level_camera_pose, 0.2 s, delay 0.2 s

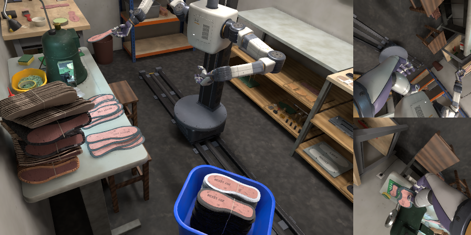R -404 820 1867, -89 0 -45, -4 100 9, 0, tips 14 40 124, 20 53 126, 3 53 124, -13 48 122, -28 50 109. L 169 787 1317, -41 -3 91, 13 -99 3, 39, tips 15 -20 124, 21 -74 125, 4 -74 125, -12 -74 122, -27 -77 109. Base. Camera 1706, 4 65 76, 100 -6 0
R399705717411500455496600509000t500500500i500500500m500500500r500500500l500500500 L542697579459497591513401503039t500500500i500500500m500500500r500500500l500500500 B500500500

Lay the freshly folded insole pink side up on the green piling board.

R378716715404504472503600503000t504525489i500481491m501494497r500501500 L542697579459497591512401503040t500500501m500501500
